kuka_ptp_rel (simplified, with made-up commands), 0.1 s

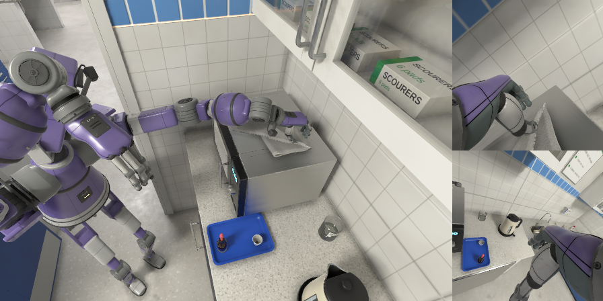R joints 160 12 -80 71 -81 106 -118, 420 18 1457, 0 0 -100, 100 0 0, 96, tips 15 -12 123, 21 106 124, 4 106 125, -13 107 122. L joints 120 46 -76 44 41 -66 44, 682 539 1240, 24 24 -94, -67 -66 -34, 33, tips 15 -23 125, 21 -70 125, 4 -71 125, -12 -71 122. Torso joints 479. Camera 774 -155 1857, -35 59 -73, 86 51 0

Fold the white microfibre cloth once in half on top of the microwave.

L: PTP_REL {A1 1.09, A2 1.54, A3 0.47, A4 3.12, A5 0.26, A6 -3.87, A7 0.33}
L: GRIP(32.4)
